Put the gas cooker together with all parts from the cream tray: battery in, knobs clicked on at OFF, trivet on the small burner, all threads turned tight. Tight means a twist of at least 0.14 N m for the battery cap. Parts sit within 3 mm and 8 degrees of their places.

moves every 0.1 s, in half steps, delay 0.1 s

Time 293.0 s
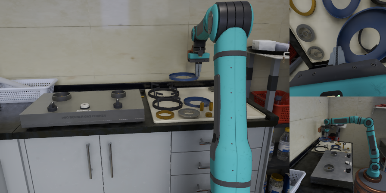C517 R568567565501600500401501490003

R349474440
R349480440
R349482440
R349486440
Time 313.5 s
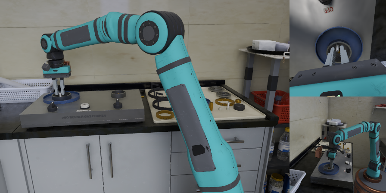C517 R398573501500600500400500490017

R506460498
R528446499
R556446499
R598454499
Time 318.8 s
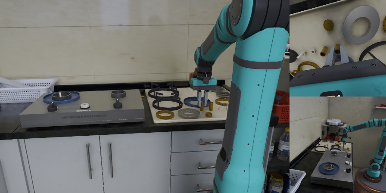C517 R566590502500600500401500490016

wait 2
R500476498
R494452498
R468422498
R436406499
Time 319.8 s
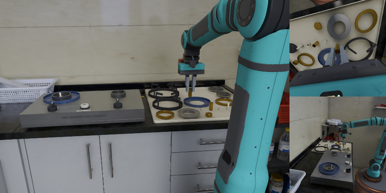C517 R548570502501600500401501490016

R342448502
R340452502
R338458503
R336462503
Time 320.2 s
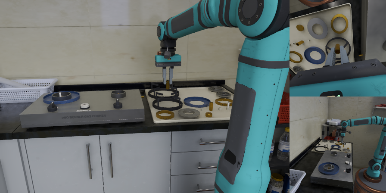C517 R518561503501600500401501490016

R334466503
R334468503
R334472503
R334476503
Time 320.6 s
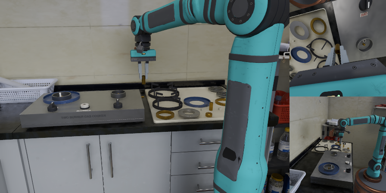C517 R490555504501600500401501490016

R334478503
R334482503
R334484503
R332488503
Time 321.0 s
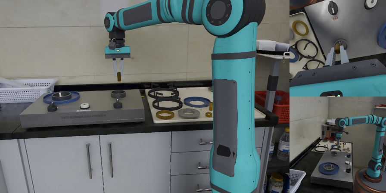C517 R461552504501600500401501490016

R332492503
R334498503
R334504505
R336510505
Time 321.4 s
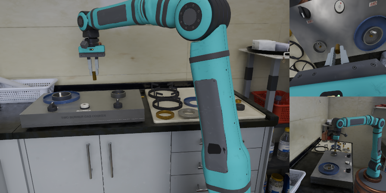C517 R432551505501600500401501490016

R338522503
R344534502
R368552503
R398564501
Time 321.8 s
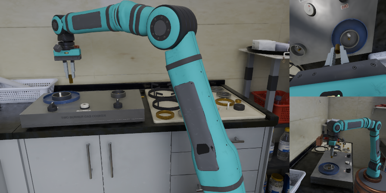C517 R406557506501600500401501490016

R442564501
R474552499
R494532498
hold
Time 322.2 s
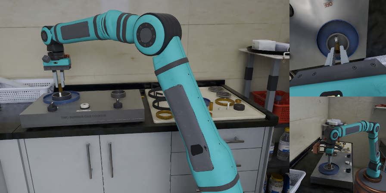C517 R398567506500600500400500490016

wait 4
R504496500
hold
hold
hold
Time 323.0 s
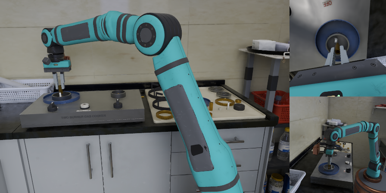C517 R398567506500600500400500490016

hold
R504500498
R504506500
R504510500
R502510500
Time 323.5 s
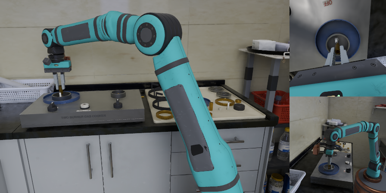C517 R398569506500600500400500490016

R502510498
R502508498
R502508498
R502508498
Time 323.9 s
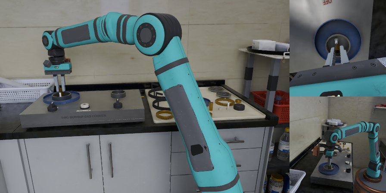C517 R398571506500600500400500490016

R502508498
R502508498
R502508498
R502508498
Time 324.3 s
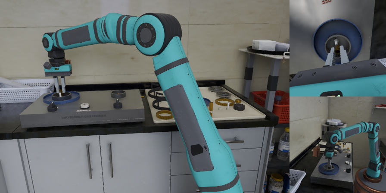C517 R398573506500600500400500490016

R502506498
hold
hold
R502498500500500500510
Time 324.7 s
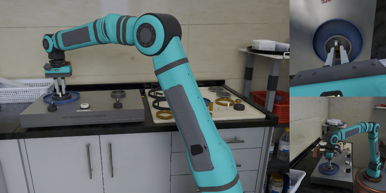C517 R398574506500600500400500490016

R502498500500500500509
hold
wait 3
R502476498
R504456498
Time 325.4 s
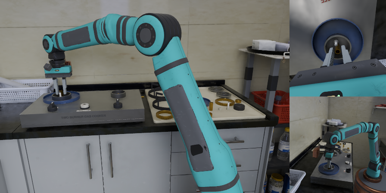C517 R398574506500600500400500490025

R512444501500498500500
R526448507500496500500
R559462521500490500500
R596476533500486500500
